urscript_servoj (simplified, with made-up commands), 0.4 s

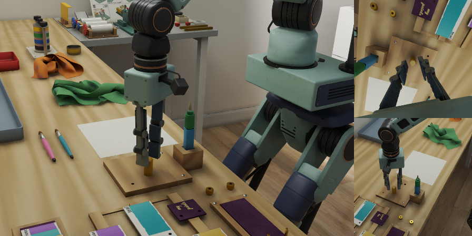R joints -25 41 -11 90 10 49 70, 555 159 65, 1 0 -100, 87 49 1, 33. Torso joints 325. Camera 963 935 520, -48 -78 -39, -86 51 4
servoj([-0.4299, 0.7201, -0.1941, 1.5792, 0.1684, 0.8527, 1.2263])
rq_move(193)
set_torso([0.325])

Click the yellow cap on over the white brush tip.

servoj([-0.4257, 0.7465, -0.1890, 1.5896, 0.1747, 0.8148, 1.2208])
